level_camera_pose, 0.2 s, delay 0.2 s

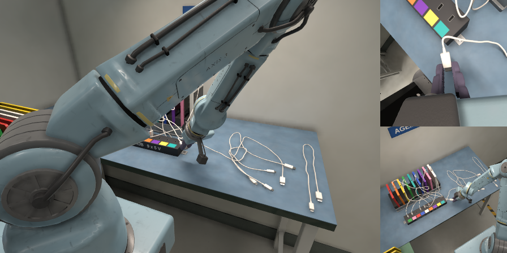R -21 392 627, -38 83 41, 81 8 58, 15. Camera 1271, 0 45 89, 100 0 0
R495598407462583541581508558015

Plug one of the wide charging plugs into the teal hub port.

R499601401486589543598508516000
